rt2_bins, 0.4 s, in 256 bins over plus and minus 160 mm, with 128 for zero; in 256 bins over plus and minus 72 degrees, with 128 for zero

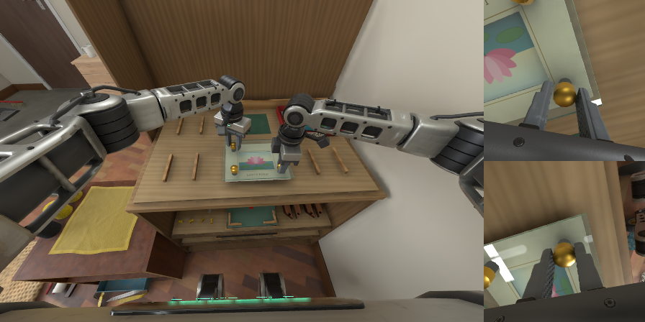R 437 -138 849, 0 0 -100, -100 5 0, 25. L 539 20 849, 0 0 -100, 51 86 0, 30. Base. Camera 116 -1 1272, 63 -1 -78, -2 -100 0

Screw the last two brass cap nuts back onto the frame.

0 128 128 128 128 128 177 171 128 128 128 128 128 177 172 128 128 128
